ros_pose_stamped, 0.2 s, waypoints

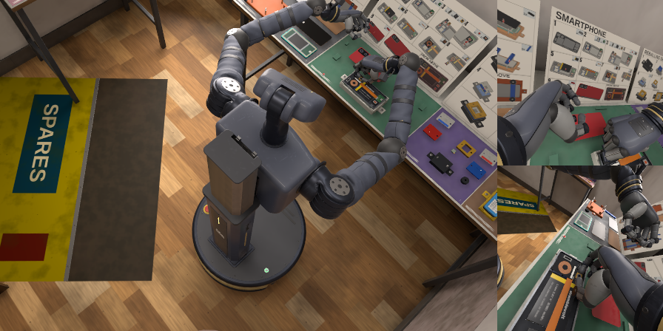R 593 36 830, -13 8 -99, 5 100 7, 2, tips 18 33 107, 18 57 109, 7 44 66, -10 41 59, -22 40 54. L 682 129 922, 1 -84 -55, -100 -1 0, 9, tips 18 -30 106, 18 -64 108, 7 -44 74, -9 -40 66, -22 -39 60. Base. Camera -410 -322 2164, 30 27 -92, 72 -69 4
right_pose: {position: {x: 0.5930, y: 0.0357, z: 0.8296}, orientation: {x: -0.025, y: -0.997, z: -0.039, w: 0.068}}
right_gripper: {position: 0.0021}
right_thumb: {thumb_x: 0.0179, thumb_y: 0.0333, thumb_z: 0.1067}
right_index: {index_x: 0.0184, index_y: 0.0570, index_z: 0.1085}
right_middle: {middle_x: 0.0068, middle_y: 0.0439, middle_z: 0.0661}
right_ring: {ring_x: -0.0099, ring_y: 0.0414, ring_z: 0.0587}
right_little: {little_x: -0.0216, little_y: 0.0403, little_z: 0.0535}
left_pose: {position: {x: 0.6816, y: 0.1289, z: 0.9216}, orientation: {x: 0.624, y: -0.619, z: 0.338, w: 0.335}}
left_gripper: {position: 0.0090}
left_thumb: {thumb_x: 0.0175, thumb_y: -0.0299, thumb_z: 0.1063}
left_index: {index_x: 0.0176, index_y: -0.0641, index_z: 0.1083}
left_middle: {middle_x: 0.0066, middle_y: -0.0436, middle_z: 0.0736}
left_ring: {ring_x: -0.0095, ring_y: -0.0396, ring_z: 0.0657}
left_little: {little_x: -0.0216, little_y: -0.0390, little_z: 0.0597}
base: {forward: 0.0000, left: 0.0000, turn_left: 0.000}

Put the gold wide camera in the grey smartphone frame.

right_pose: {position: {x: 0.5930, y: 0.0357, z: 0.8297}, orientation: {x: -0.025, y: -0.997, z: -0.039, w: 0.068}}
right_gripper: {position: 0.0060}
right_thumb: {thumb_x: 0.0179, thumb_y: 0.0303, thumb_z: 0.1068}
right_index: {index_x: 0.0184, index_y: 0.0594, index_z: 0.1085}
right_ring: {ring_x: -0.0100, ring_y: 0.0416, ring_z: 0.0584}
right_little: {little_x: -0.0213, little_y: 0.0403, little_z: 0.0535}
left_pose: {position: {x: 0.6816, y: 0.1290, z: 0.9215}, orientation: {x: 0.624, y: -0.619, z: 0.338, w: 0.335}}
left_gripper: {position: 0.0092}
left_thumb: {thumb_x: 0.0178, thumb_y: -0.0298, thumb_z: 0.1064}
left_index: {index_x: 0.0175, index_y: -0.0636, index_z: 0.1082}
left_middle: {middle_x: 0.0066, middle_y: -0.0438, middle_z: 0.0732}
left_ring: {ring_x: -0.0095, ring_y: -0.0397, ring_z: 0.0658}
left_little: {little_x: -0.0212, little_y: -0.0398, little_z: 0.0592}
